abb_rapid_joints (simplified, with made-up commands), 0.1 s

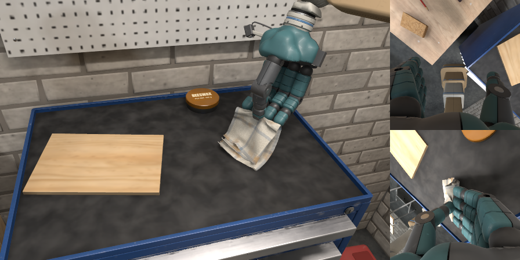R joints 2 75 70 100 -90 82, 391 -613 1054, 9 42 -90, -19 -88 -43, 0, tips 0 -13 181, 43 6 184, 14 6 184, -14 6 184, -43 6 184. L joints 73 -7 41 10 -109 117, 654 -25 1133, 0 0 -100, 0 -100 0, 156, tips 0 97 180, 43 -93 183, 14 -93 183, -14 -93 183, -43 -93 183. Torso joints 674. Camera 230 3 1456, 38 -70 -61, -87 -50 4
T_ROB_R: MoveAbsJ [2.5,74.8,69.5,100.0,-89.6,82.3], v10, fine, tool0;
T_ROB_R: g_MoveTo 0.0;
T_ROB_R: Set_thumb [0.0,-13.0,180.9];
T_ROB_R: Set_index [42.7,5.9,183.9];
T_ROB_R: Set_middle [14.2,5.9,183.9];
T_ROB_R: Set_ring [-14.2,5.9,183.9];
T_ROB_R: Set_little [-42.7,5.9,183.9];
T_ROB_L: MoveAbsJ [73.1,-7.0,41.4,9.5,-108.6,116.7], v10, fine, tool0;
T_ROB_L: g_MoveTo 156.4;
T_ROB_L: Set_thumb [0.0,96.6,180.2];
T_ROB_L: Set_index [42.7,-93.4,183.4];
T_ROB_L: Set_middle [14.2,-93.4,183.4];
T_ROB_L: Set_ring [-14.2,-93.4,183.4];
T_ROB_L: Set_little [-42.7,-93.4,183.4];
Set_torso [674.3];

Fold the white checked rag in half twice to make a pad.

T_ROB_R: MoveAbsJ [2.4,76.0,68.7,103.4,-90.2,81.9], v150, fine, tool0;
T_ROB_R: Set_thumb [0.0,-0.6,176.1];
T_ROB_R: Set_index [42.7,0.2,181.4];
T_ROB_R: Set_middle [14.2,0.3,181.4];
T_ROB_R: Set_ring [-14.2,0.3,181.4];
T_ROB_R: Set_little [-42.7,0.2,181.4];
